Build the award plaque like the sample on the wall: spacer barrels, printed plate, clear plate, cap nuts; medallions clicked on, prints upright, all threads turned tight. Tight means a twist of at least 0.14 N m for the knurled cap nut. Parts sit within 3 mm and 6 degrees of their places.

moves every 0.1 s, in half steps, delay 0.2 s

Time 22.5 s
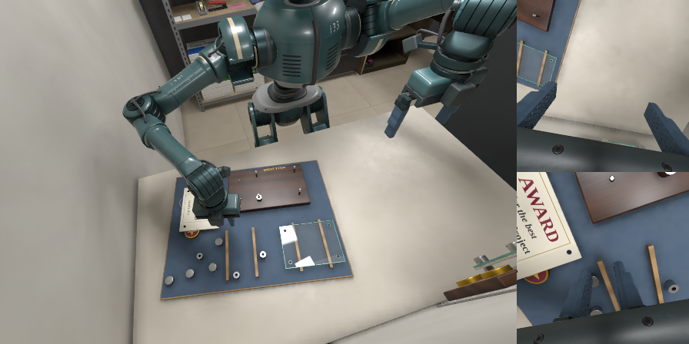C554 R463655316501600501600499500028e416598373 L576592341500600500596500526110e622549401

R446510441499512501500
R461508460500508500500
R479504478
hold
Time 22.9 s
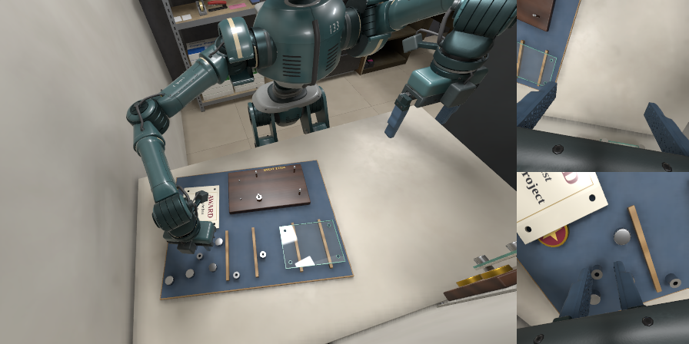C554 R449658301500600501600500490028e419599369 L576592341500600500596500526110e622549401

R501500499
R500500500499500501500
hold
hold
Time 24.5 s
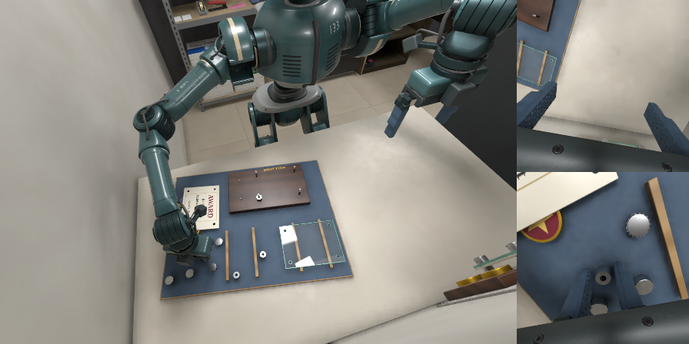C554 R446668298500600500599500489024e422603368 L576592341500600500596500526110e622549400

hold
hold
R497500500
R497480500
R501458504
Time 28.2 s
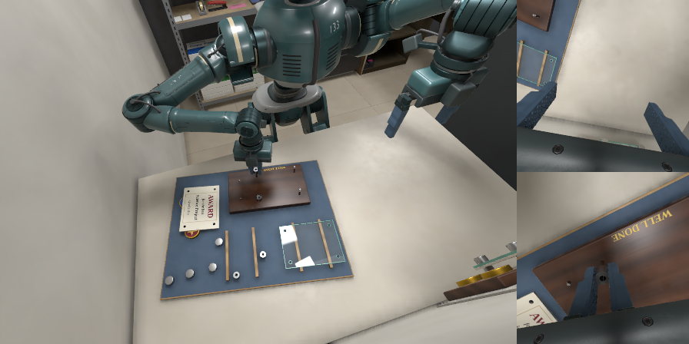C554 R487657364500600500599500489015e413600377 L576592341500600500596500526110e622548400

R500500500
hold
R500502500
R500514500
R500526500
R500526500
R499520501
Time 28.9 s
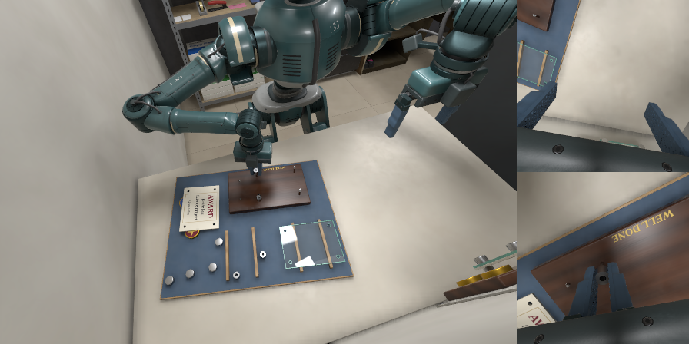C554 R487660364500600500599500489015e413601378 L576592341500600500596500526110e622548400

R500512500
R500506500500500500513
hold
hold
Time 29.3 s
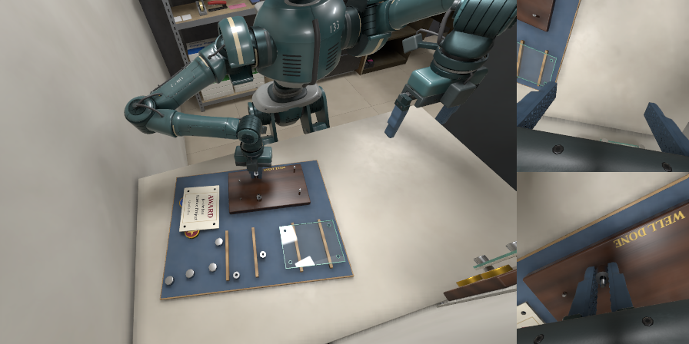C554 R486663364500600500599500489015e413602378 L576592341500600500596500526110e622548400

hold
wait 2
R500498500
R500486500
R500470500
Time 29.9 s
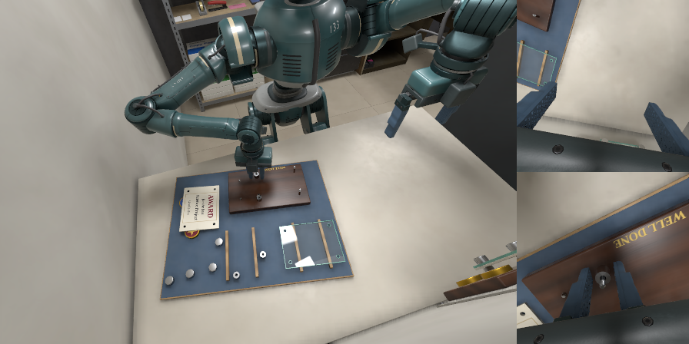C554 R486664364500600500599500489028e413603378 L576592341500600500596500526110e622548400

R500460500
R499454496500502500503
R496462470500512500500
R491476442500524500500
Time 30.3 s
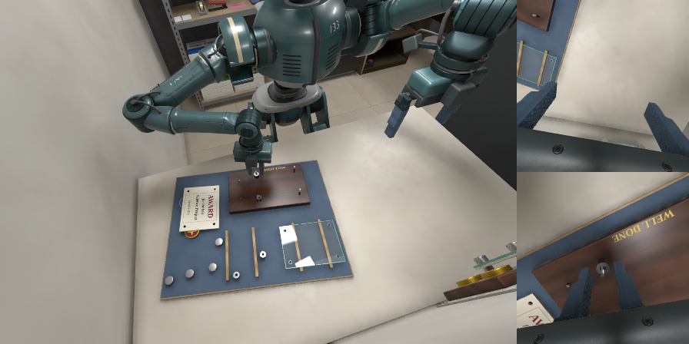C554 R486655363500600500599500488031e412600378 L576592341500600500596500526110e622548400

R489492425500532500500
R488500418500536500500
R486502416500536500500
R486502416500536500500e517498481
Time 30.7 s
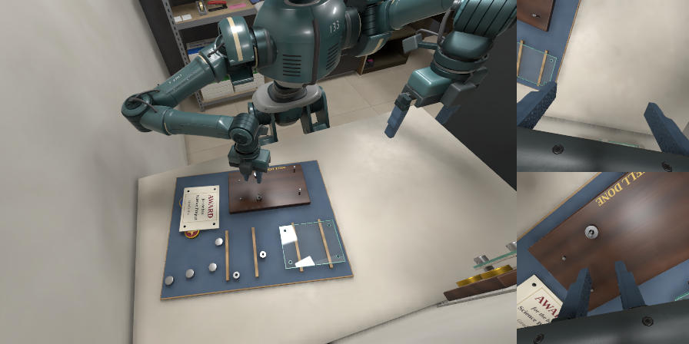C554 R484652348500600500594500466031e414599376 L576592341500600500596500526110e622548400

R486500416500536500500
R486500413499536501500
R488504415499536501500
R486506413497538500500
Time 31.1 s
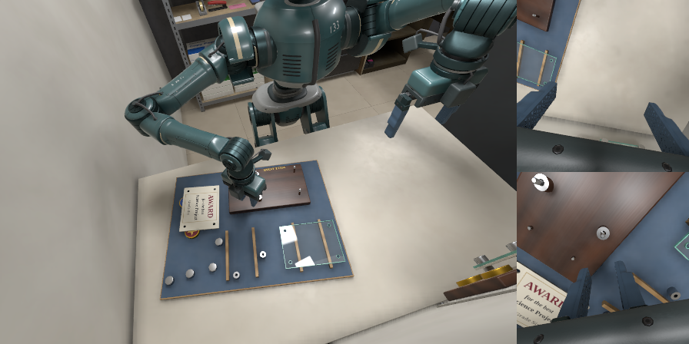C554 R481653330500600501581500442031e418600371 L576592341500600500596500526110e622548400

R488510415497536500500
R488512415499536499500
R488512415500536500500
R488512415499536501500
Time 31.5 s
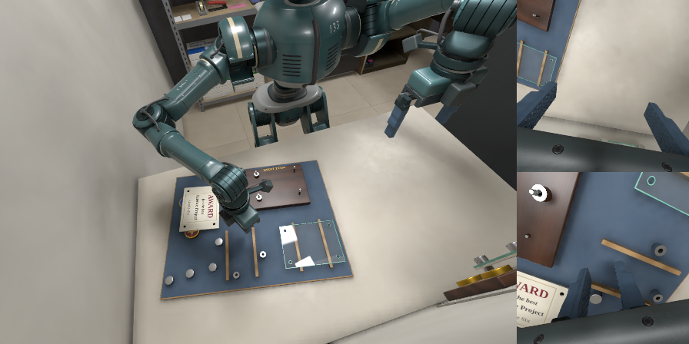C554 R478655311501600500561500421031e426601365 L576592341500600500596500526110e622548400

R488512415499536501500
R488512418497536500500
R487512429497530500500
R491508447499522501500
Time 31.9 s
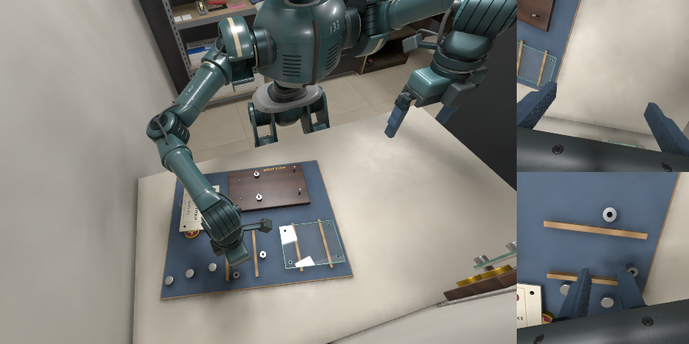C554 R475657294501600501540501408031e434602359 L576592341500600500596500526110e622548400

R496504470499512501500
hold
R499500499
hold
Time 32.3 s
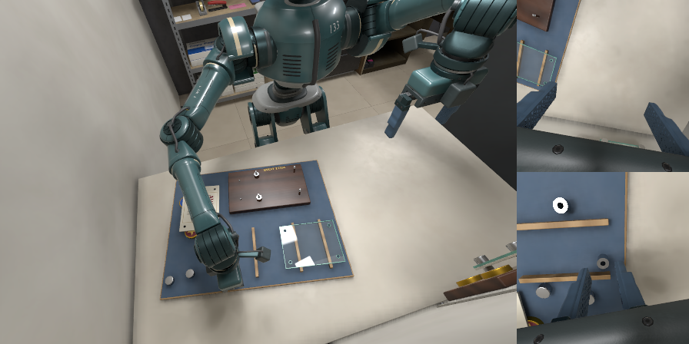C554 R473658285500600500527500404031e444602354 L576592341500600500596500526110e622548400

R500504500
R500518500
R500534500
R500542500
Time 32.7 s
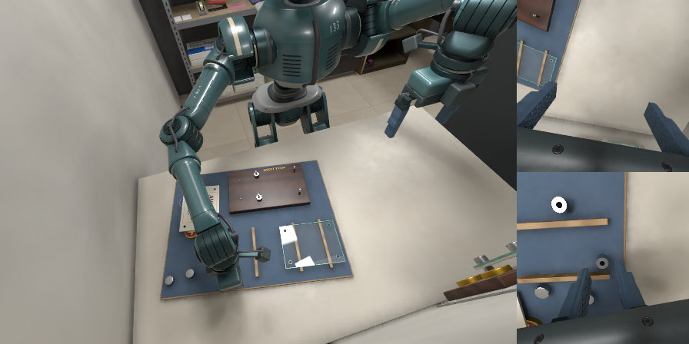C554 R473660285500600500527500404031e444603354 L576592341500600500596500526110e622548400

R501540501
R501526501
R500514500
hold
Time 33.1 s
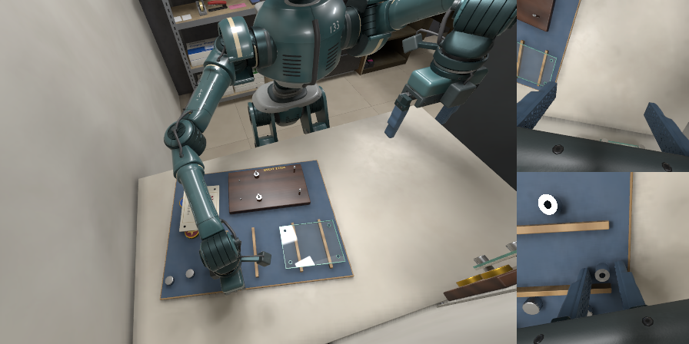C554 R473668285500600500527500404031e445606354 L576592341500600500596500526110e622548400

hold
R500502500500500500469
hold
hold
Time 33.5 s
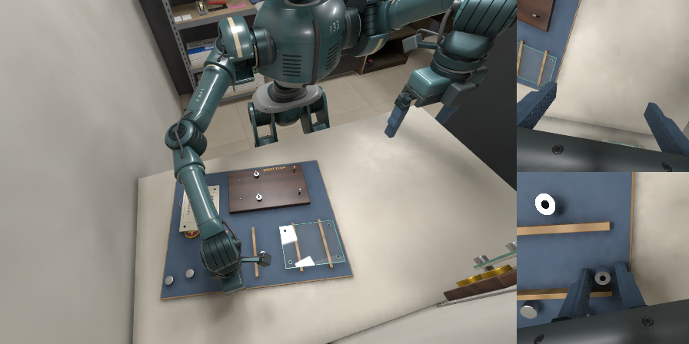C554 R473668285500600500527500404026e446606354 L576592341500600500596500526110e622548400

hold
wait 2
R500498500
R500478500
R503456503
